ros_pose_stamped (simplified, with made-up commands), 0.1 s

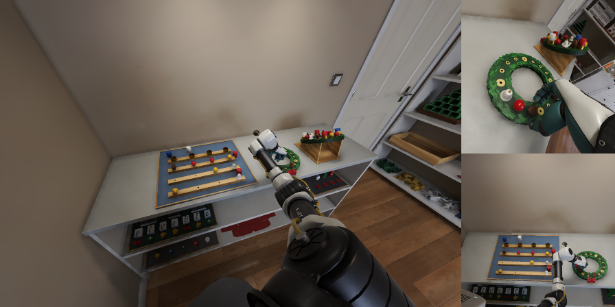R 402 -704 885, 0 0 -100, -17 -98 0, 39, tips 15 19 124, 24 73 126, 6 73 126, -10 42 57, -21 41 52. Base. Camera 71 -64 1473, 58 -52 -63, -66 -75 2
pose: {position: {x: 0.4017, y: -0.7037, z: 0.8846}, orientation: {x: 0.996, y: -0.087, z: -0.001, w: 0.001}}
gripper: {position: 0.0394}
thumb: {thumb_x: 0.0147, thumb_y: 0.0187, thumb_z: 0.1244}
index: {index_x: 0.0243, index_y: 0.0730, index_z: 0.1259}
middle: {middle_x: 0.0061, middle_y: 0.0732, middle_z: 0.1257}
ring: {ring_x: -0.0100, ring_y: 0.0418, ring_z: 0.0575}
little: {little_x: -0.0215, little_y: 0.0406, little_z: 0.0522}
base: {forward: 0.0000, left: 0.0000, turn_left: 0.000}

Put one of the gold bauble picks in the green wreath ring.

pose: {position: {x: 0.4117, y: -0.6864, z: 0.9151}, orientation: {x: 0.996, y: -0.086, z: -0.001, w: 0.000}}
gripper: {position: 0.0649}
thumb: {thumb_x: 0.0147, thumb_y: 0.0071, thumb_z: 0.1243}
index: {index_x: 0.0238, index_y: 0.0867, index_z: 0.1256}
middle: {middle_x: 0.0061, middle_y: 0.0871, middle_z: 0.1255}
ring: {ring_x: -0.0101, ring_y: 0.0406, ring_z: 0.0622}
little: {little_x: -0.0210, little_y: 0.0392, little_z: 0.0577}
